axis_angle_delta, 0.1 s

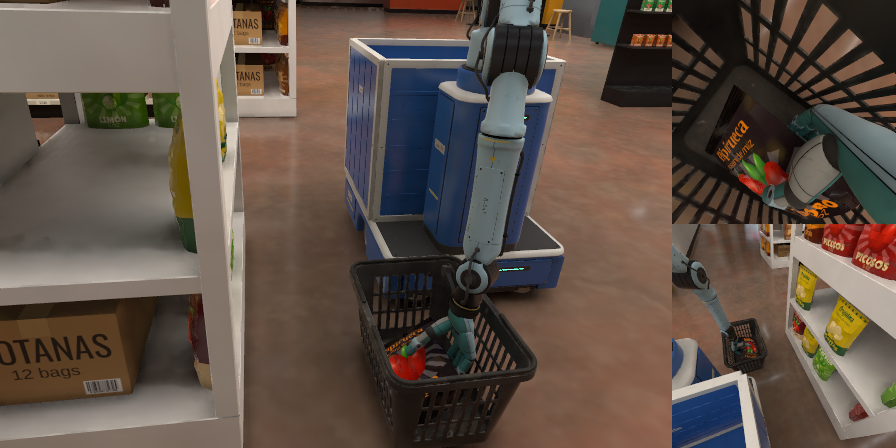R 650 -258 87, 1 -72 -69, -1 69 -72, 76, tips 18 8 148, 25 101 149, 5 103 149, -15 103 145, -33 106 129. Camera 1485 -627 892, -88 15 -46, 16 99 3

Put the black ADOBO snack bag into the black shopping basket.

position: 0.0 0.1 0.3; gripper: 7.8; thumb: 0.0 -0.1 0.0; index: 0.0 0.3 0.0; middle: 0.0 0.2 0.0; ring: 0.0 0.1 0.0; little: 0.0 0.2 0.0
